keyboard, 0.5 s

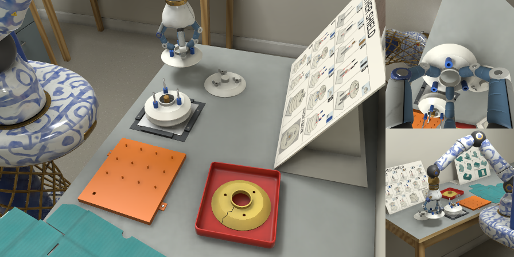R -63 536 882, 0 100 0, 92 0 -39, 39, tips 0 -28 132, 24 14 132, -24 14 132. Base. Camera 614, -4 69 72, 100 6 0

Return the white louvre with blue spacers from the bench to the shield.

> a7 r36 s34 x15
